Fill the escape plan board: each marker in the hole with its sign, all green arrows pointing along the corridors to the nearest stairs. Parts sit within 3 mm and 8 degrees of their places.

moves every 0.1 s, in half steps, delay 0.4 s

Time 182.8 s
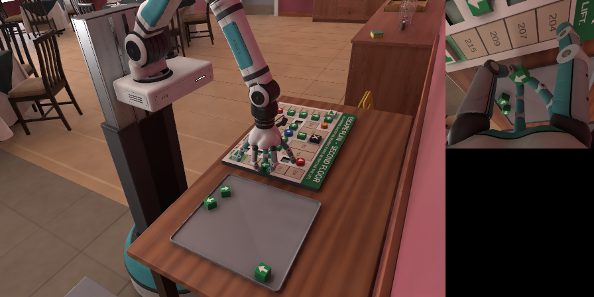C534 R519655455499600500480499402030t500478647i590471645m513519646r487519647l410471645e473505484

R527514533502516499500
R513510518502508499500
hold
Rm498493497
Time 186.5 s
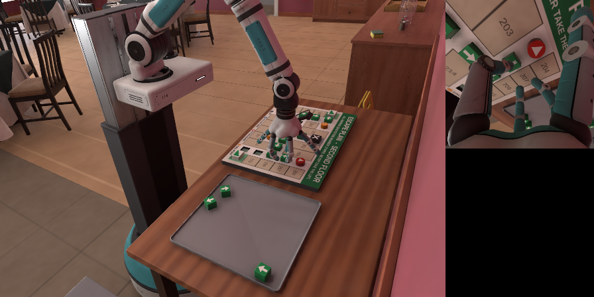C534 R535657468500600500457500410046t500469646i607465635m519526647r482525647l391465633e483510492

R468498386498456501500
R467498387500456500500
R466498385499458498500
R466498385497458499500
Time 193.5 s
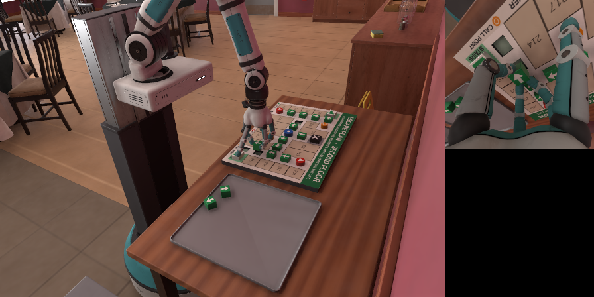C534 R515657490500600499586500449028t500476646i595469643m513517646r488517646l402469642e477501502

hold
hold
R496498498
hold
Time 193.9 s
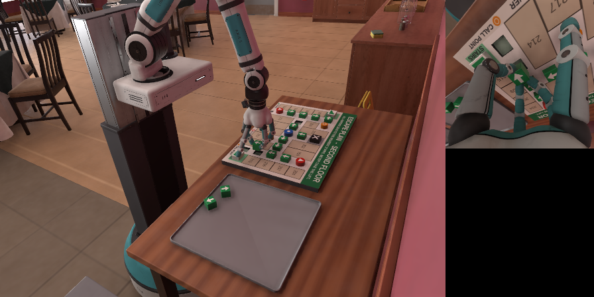C534 R515657490500600500586500449028t500476646i595469643m513517646r488517646l402469642e477501502

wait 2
R497512499
R497524499
R497522499
R497516499
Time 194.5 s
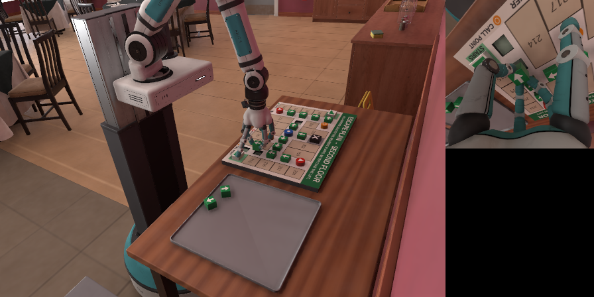C534 R515657490500600500586500449028t500476646i595469643m513517646r488517646l402469642e477501502

R497514499
R498514501
R498510501
hold
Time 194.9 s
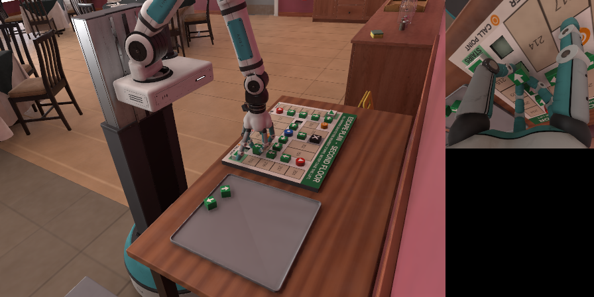C534 R515661490500600500586500449028t500476646i595469643m513517646r488517646l402469642e480504501

Rm499490496r502489495
hold
Rt500510496m499493498r502492497l499499499
R497500499t500503499m500498499r500497499l499500500
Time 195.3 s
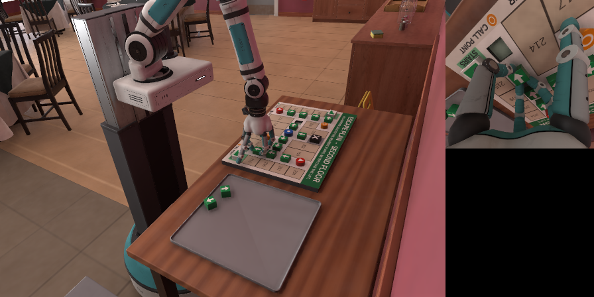C534 R515664490500600500586500449028t500476646i595469643m513517646r488517646l402469642e482506500

Rt500499500m500500499r500501500
Rm500501500
Rt500499500m501500500r499500500
Rm501500500r499500500l501500501
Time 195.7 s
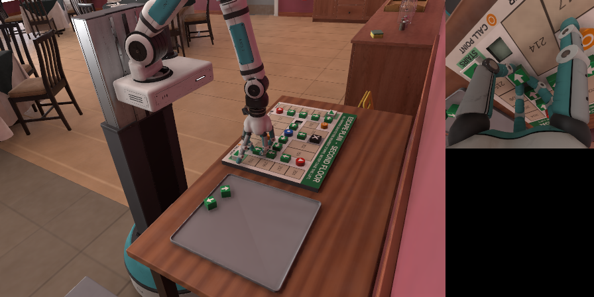C534 R515664490500600500586500449029t500476646i595469643m513518646r487517646l403469642e482506500

R496496500t500497500m502502500r497502500
R496482500t500494500i506498496m505506500r494506500l495498497
R496468498i509497493m506507500r494507500l492497494
R489466486500504500500t500498500i513496491m503504500r497505500l491497493
R479472469500508500500i510497492r499502500l494498495
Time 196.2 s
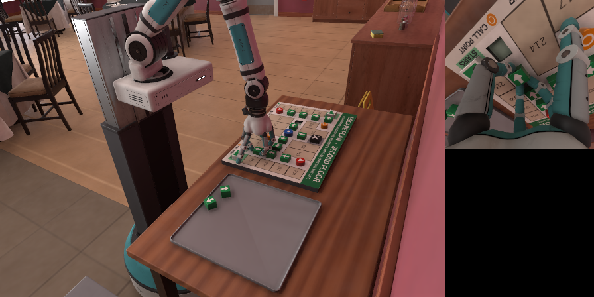C534 R515665490500600500586500449032t500474646i595469643m514519646r487519646l402469641e482506500

R463480447500512500500i509497493l491497492
R449488428500518500500
R440494412500522500500i503499497l492497493
R436498406500524500500l493498494
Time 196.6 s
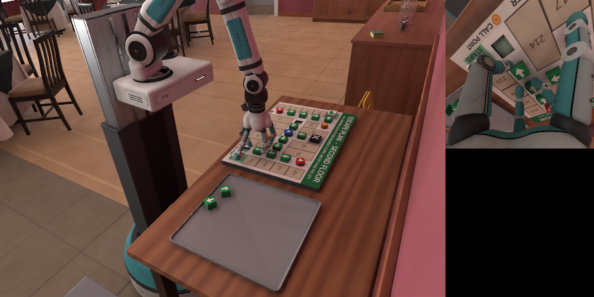C534 R514660489500600500586500448046t500469646i603466637m518525646r482525646l397467638e478502501

R434498402498524501500i501500499l496499496
R431498401498524501500
R431500401498524501500l498499498
R433500400498524501500l498499498
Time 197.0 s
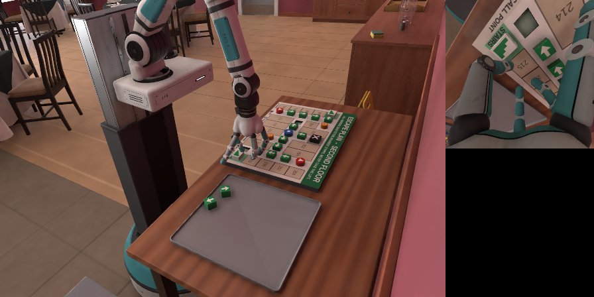C534 R504657474500600501579500438046t500469646i612464630m518525646r482525646l391465633e471500493

R433500400498524501500l497499497
R435500404498524501500l499500499
R442502416498522501500
R454508432498518501500
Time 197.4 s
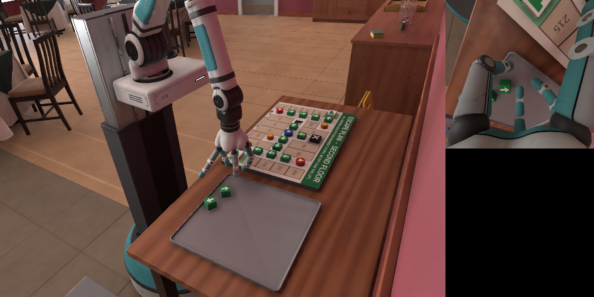C534 R490657453501600501566500425046t500469646i613464629m518525646r482525646l390464632e462500480

R468516454498512501500
R482520474498506501500
R491512489
R496502498
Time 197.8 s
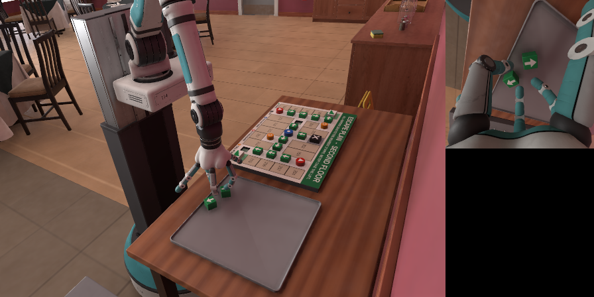C534 R476657433501600500552500415046t500469646i613464629m518525646r482525646l387464629e453502470

R498498501
hold
hold
hold
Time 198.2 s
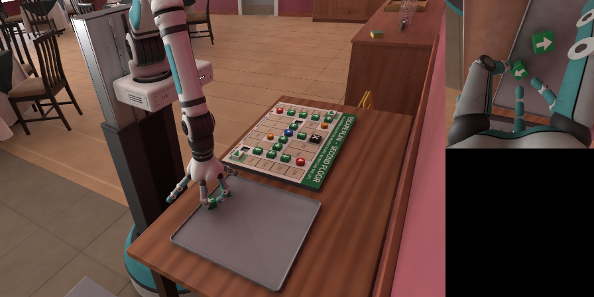C534 R472661426500600500547500412046t500469646i613464629m518525646r482525646l387464629e452506465

hold
R499498503
hold
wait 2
R500512500500502500500t500503500m499498500r502498500
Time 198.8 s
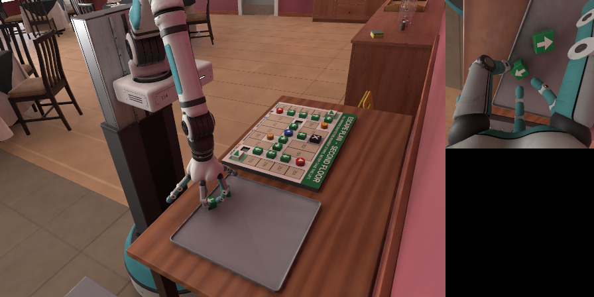C534 R472661426500600500547500412046t500469646i613464629m518525646r482525646l387464629e452506465

R500524500t500504500m498497500r502497500
R500524500t500504501m498497501
R498514501t500504500m498497500r502497500
Rt500505500m497497500r502497500
Rt500505500m497496500r502497500
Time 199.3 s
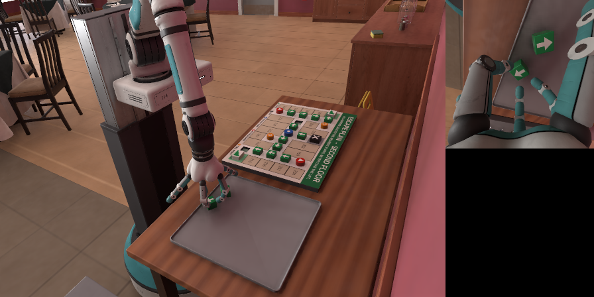C534 R472662426500600500547500412045t500470646i613464629m518525646r482525646l387464629e452507464

R498488501t500505500r502497500
R498476501t500501500m500499500r501500500
R498462501t500504498i499500501m498497498r502498499l501500501
R498454501t500507496i494502505m496495497r503495497l505501504
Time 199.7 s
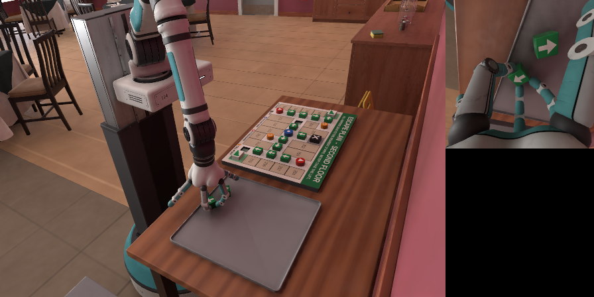C534 R472665426500600500546500411035t500476647i613464629m516521646r484521646l387464629e453509462

R498468501t500509495m495493496r504493496l506502505
Ri494502505l506502505
R500498500i494502505l506502505
Ri494502505l506502505
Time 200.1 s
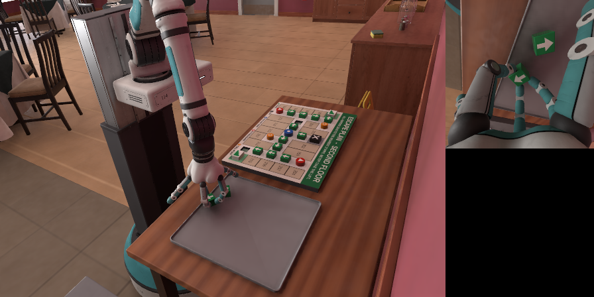C534 R472662426500600500546500411033t500477647i613464629m515520647r485521647l387464629e452506465

R500496504t500510495i494502504m495492496r504493497l506502504
R504492519500496500500t500512494i494502504m494490495r505491496l506502504
R512488535500492500500t500513494i493502504l507502504
R522488559500488500500i493502504l507502504
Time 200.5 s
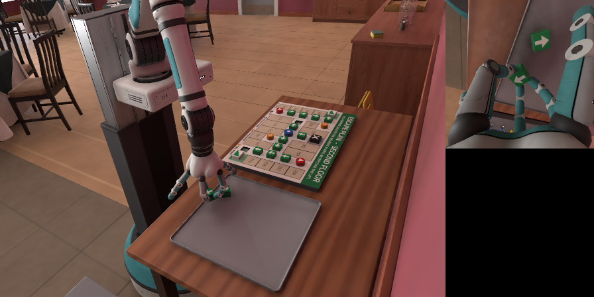C534 R472657426500600500546500411031t500478646i606466634m514520646r486520646l393465634e451503467

R532492581500484500500i493502504r505491496l506502503
R540496597500478500500i494502503l505502503
R544498607500476500500l505501502
R546498610502476499500
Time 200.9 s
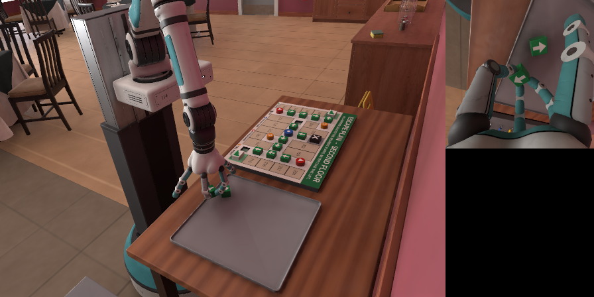C534 R473656430500600500549500413030t500478646i598468641m513519646r486519646l402468641e451502470

R546498610502476499500
R546498610502476499500
R546498610502476499500
R546500610502478499500
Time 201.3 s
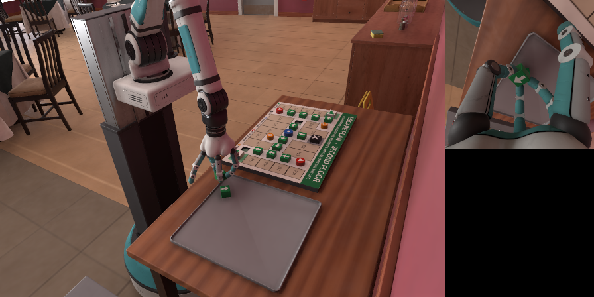C534 R482655450499600499561500421030t500479646i591471644m513519646r486520646l409470644e457498480

R544500607502478499500
R538502594502480499500
R529504576503482498500
R521510550503488498500
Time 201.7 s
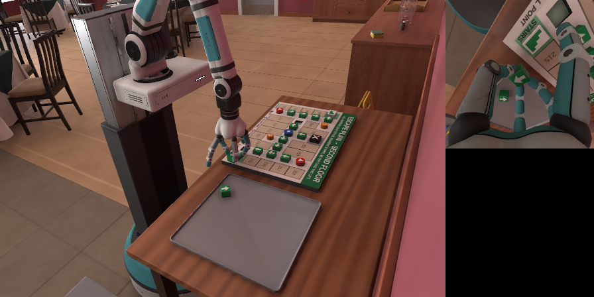C534 R492655473499600499575500433030t500479646i590471645m513519646r486520646l411471645e465496492

R512514528502494499500i499500500m495489495r505490495
R504508511
R499502503
hold
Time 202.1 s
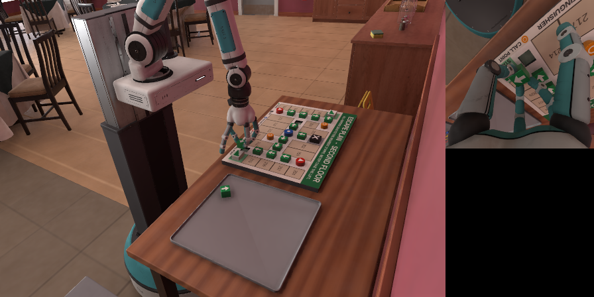C534 R501655494499600499584500445030t500479646i590471645m513519646r486520646l411471645e471496504

hold
hold
hold
R497498499
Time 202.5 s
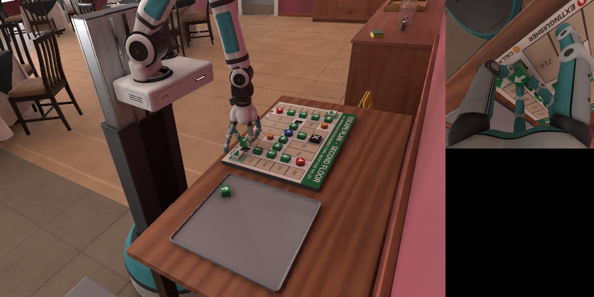C534 R503658498500600500585500448030t500478646i589471645m513519646r486519646l411471645e473498506

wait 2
R496510498
R496522498m496490495r504490495
R497524499
R500516500
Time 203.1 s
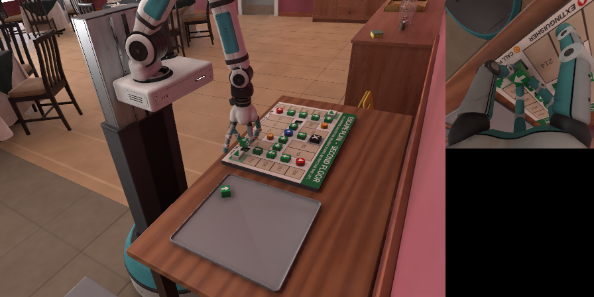C534 R503658498500600500585500448030t500478646i589471645m513519646r486519646l411471645e473498506

R500514500
R497516499
hold
hold
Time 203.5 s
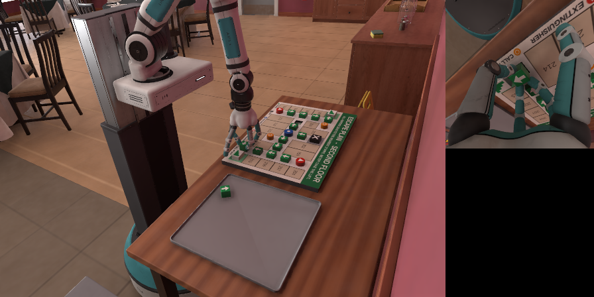C534 R503662497499600500585501448030t500478646i589471645m514519646r486519646l411471645e477501504

hold
hold
R497500499t500507497m498495498r502495498
Rt500499500m500499500r500499500
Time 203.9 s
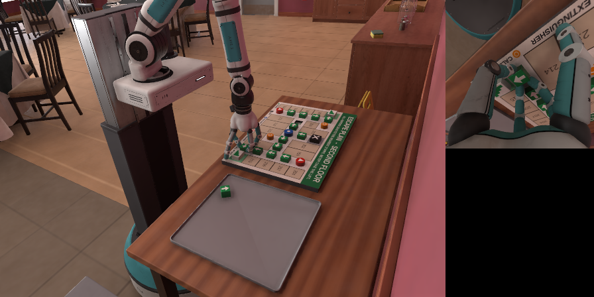C534 R503664497500600500585500448030t500478646i589471645m514519646r486519646l411471645e480503504

R497500499m500501500r500501500
Rm500501500r499501500
Rt500500499m501501500
R497496499t500499500i502499499r499501500l498500499
R497482499t500494500i503499499m504504500r496504500l497499499
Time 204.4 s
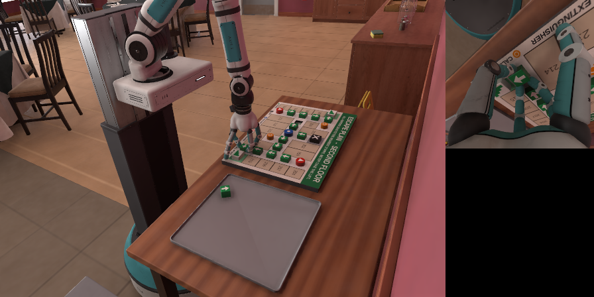C534 R503664497500600500585500448032t500477647i589471645m514520646r486520646l411471645e480503504

R496468498t500492500i513496493m504504500r496505500l488496494
R492466484500506500500t500495500i516495490l487496492
R488472465500516500500i515495490r499501500l487496491
R481482441500526500500i510497492l488496491
R473488420500534500500i507498494l491497493
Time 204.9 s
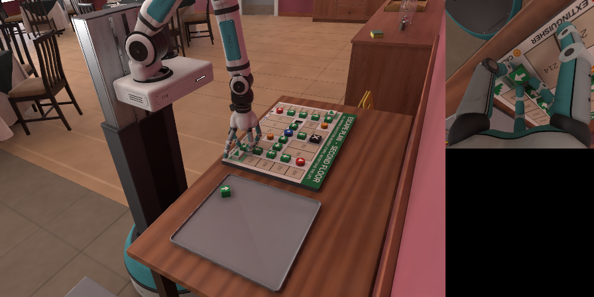C534 R503662497500600500585500448039t500473647i591470644m516522646r484523646l408470644e478502504

R465494404500542500500i505498496r500500501l494498495
R463496396500546500500
R463498392498548501500
R463500392497548499500l499500499
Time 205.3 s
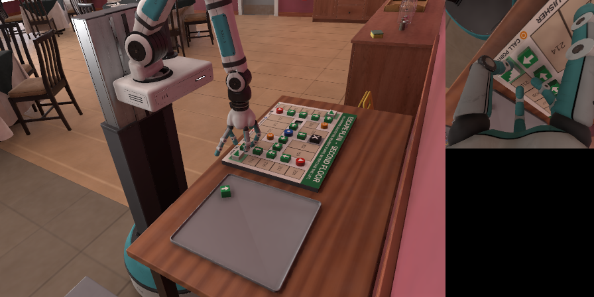C534 R500657488500600500577500436046t500469647i608465633m518525646r482525646l392464633e472498501

R463500392497548499500
R464500393498548501500
R469502406498542501500
R473508425498534501500
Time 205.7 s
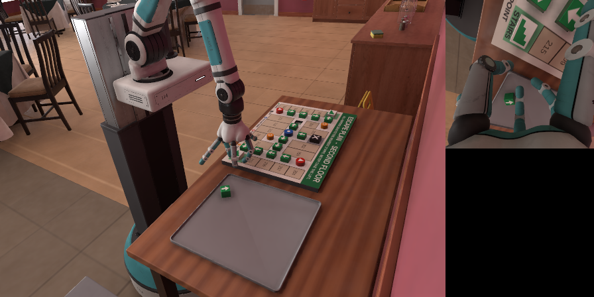C534 R492657465500600501550501414046t500469647i613463629m518525646r482525647l388463630e466498488

R482514450498522501500
R490518471498512501500
R496512486
R498504497500502500500
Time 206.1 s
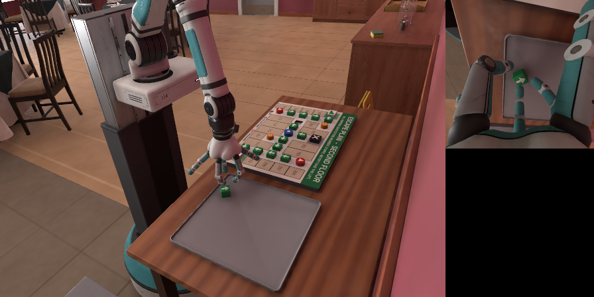C534 R485657444500600500520500402046t500469647i612463630m518525646r482525647l388463629e460501476

hold
hold
R498512501t500502500m499499500r502498500
R498524501t500505500m497496500r503495500
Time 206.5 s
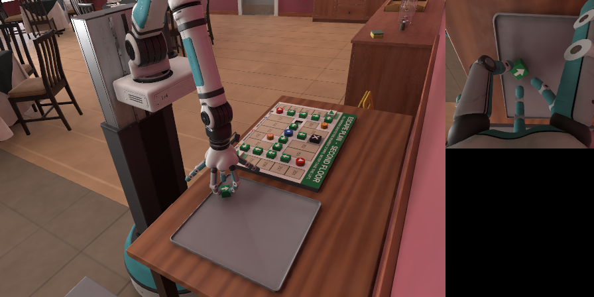C534 R483661438500600500511500401046t500469647i612463630m518525646r482525647l388463629e459505471

R498522501t500505500r503495500
R500512500t500505500m497496500r504495500
R498506501t500505500m497496500r504495500
R498500501t500505500m497496500r504495499
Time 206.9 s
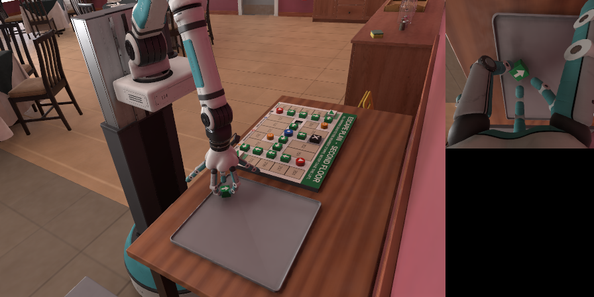C534 R483663438500600500511500401044t500470647i612463630m518524646r483524647l388463629e460505470

R498488501t500500499m499498500r501499499
R498476501t500504498m498498499r502496498l501500501
R498462501t500508496i498501502m497496497r504494497l505502504
R498454501t500510495i494502506m496494496r505492496l506502505
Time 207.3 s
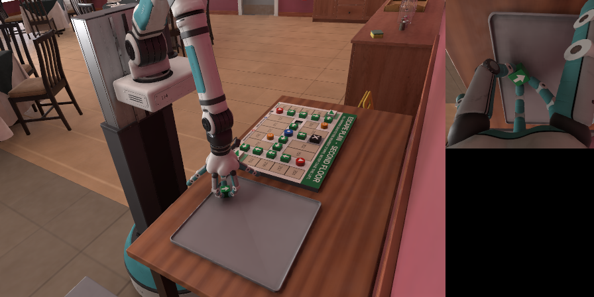C534 R484665438500600500511500401032t500476647i612463630m515520647r486519648l388463629e461508468

R498468501i493503506l506502505
Rt500509496i492503506m497494497l506502505
Ri494502504r504492496l506502505
Rl506502504
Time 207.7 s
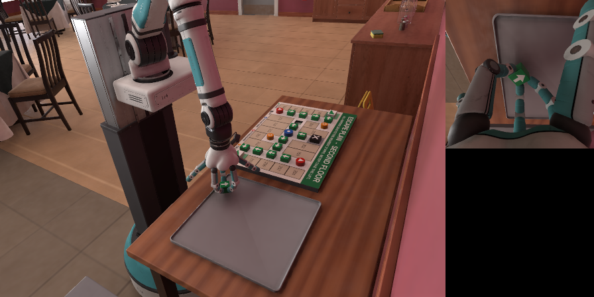C534 R484659438500600500511500401030t500477647i611463630m513519646r487518647l390464632e459505471

R499496503t500511495i501500499m496493496r505491495l506502504
R509492515499496498500t500513494i503499498m495491496r506489495l507502504
R522488533500492500500l507502504
R540488558500486500500i503499498m495491496l507502504
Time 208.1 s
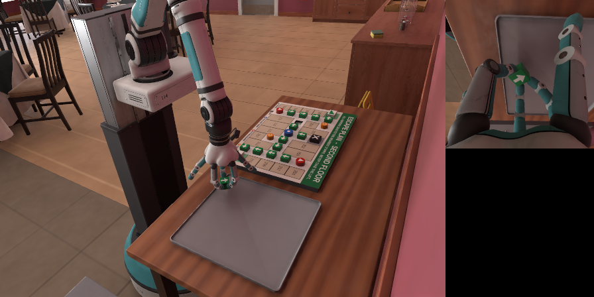C534 R484657438500600500511500401029t500477646i599468640m513519646r488518647l396466637e458502473

R556492578500480500500r505489494l506502503
R569496594500476500500
R575498602500474500500
R577498605502472499500
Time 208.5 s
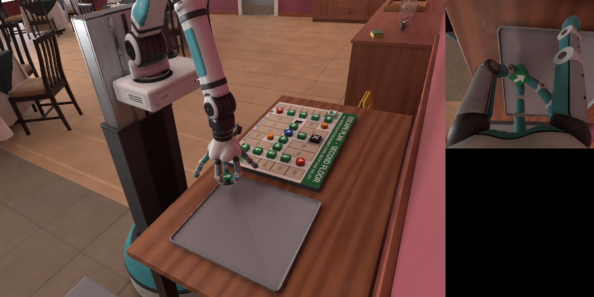C534 R487655443500600500515500401029t500477646i598468641m513518646r488518647l405469642e459501476

R578498607502472499500
R578498607502472499500
R578498607501472497500
R577500605501474497500
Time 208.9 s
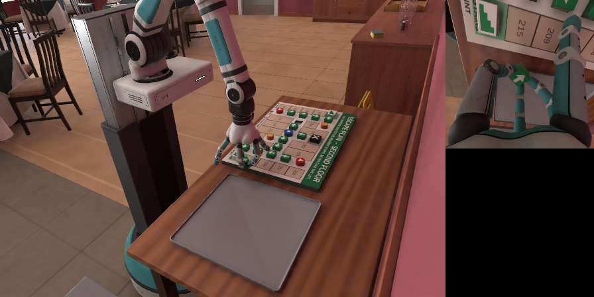C534 R503655464499600499533500406028t500477646i598468642m513518646r488518647l410471645e467500487

R579498604502474499500t500514493m496491495r504489494
R579498604502472499500
R580498606503472498500
R577500605503472498500
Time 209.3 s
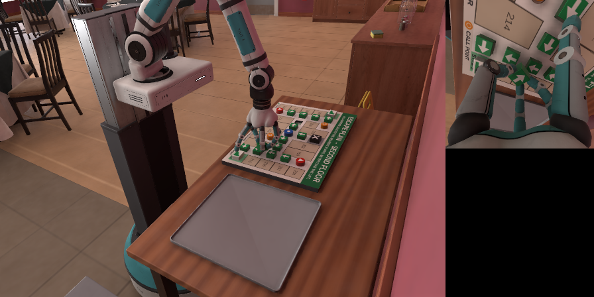C534 R520655487500600499552499414028t500477646i598468642m513518646r488518647l410471645e476501500

R577498605502472499500
R579498604502472499500m497491496r504489495
R578498602502474499500
R565502589502478499500
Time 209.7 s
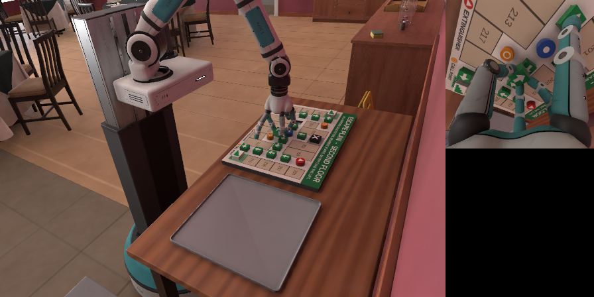C534 R536655507500600499566499425028t500477646i598468642m513518646r488517646l410471645e483505513

R552504571502482499500
R535510547502486499500
R519512528502492499500
R507508512
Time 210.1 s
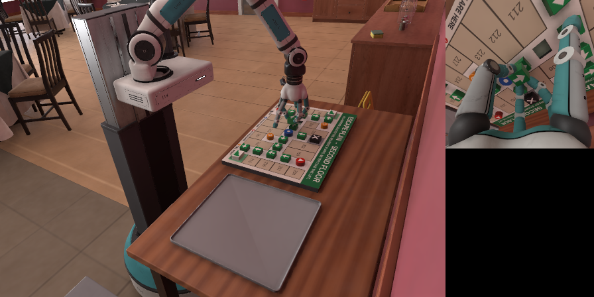C534 R555655532500600499581500442028t500477646i598468642m513518646r487518646l410471645e490512525

hold
hold
hold
hold
